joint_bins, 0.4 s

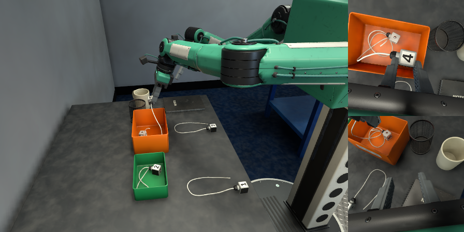R joints 1 55 6 124 -115 74 -4, 528 -376 203, 56 33 -76, 51 -86 0, 44. L joints 89 -14 -100 62 -108 75 75, 640 -225 181, 36 -3 -93, -9 -100 -1, 27. Torso joints 686. Camera 722 623 636, -16 -82 -54, -98 20 -2

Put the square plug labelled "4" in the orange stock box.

128 128 128 128 128 128 128 102 103 120 118 102 126 113 115 0 128
